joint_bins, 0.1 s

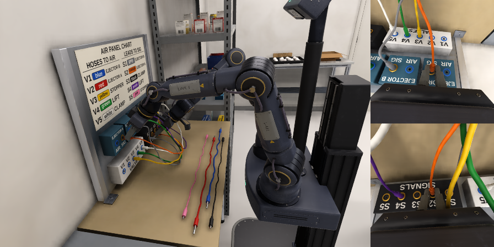R joints -20 36 2 96 -79 31 79, 618 -74 935, 71 0 -71, 0 100 -1, 12. L joints -21 21 -12 83 -29 42 20, 617 203 1066, 64 1 -77, -1 100 0, 12. Torso joints 430. Base. Camera 212 873 1441, 24 -88 -42, -97 -23 -7

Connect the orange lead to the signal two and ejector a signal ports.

130 131 129 123 131 128 123 0 130 132 129 123 130 129 126 0 128 128 128 128
